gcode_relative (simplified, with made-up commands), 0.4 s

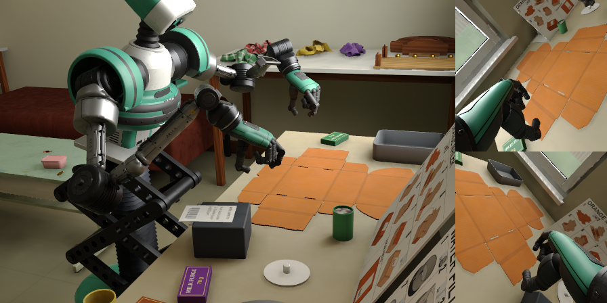R 514 -223 858, 3 3 -100, 89 45 4, 27, tips 16 17 113, 16 76 109, 6 44 74, -10 40 66, -22 39 59. L 501 194 873, 3 -3 -100, -89 45 -4, 28, tips 16 -17 114, 16 -76 110, 6 -43 74, -10 -40 65, -21 -39 59. Base. Camera 911 -1264 1311, -39 85 -34, 92 40 -6

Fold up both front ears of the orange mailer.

T1 G91 G1 X-14.4 Y19.5 Z-8.9 A0.4 B-1.2 C16.0 S31.1
T1 M100 (thumb) 0.2 -0.7 -7.6
T1 M100 (index) -0.6 3.1 -0.4
T1 M100 (ring) 0.0 0.0 0.9
T1 M100 (little) 0.9 0.0 0.5
T2 G91 G1 X-12.0 Y-9.6 Z-13.6 A-1.1 B-1.0 C-16.1 S30.9
T2 M100 (thumb) 0.6 -0.2 -8.6
T2 M100 (index) 0.1 -4.0 -0.6
T2 M100 (middle) 0.0 -1.0 0.1
T2 M100 (ring) 0.0 0.3 0.9
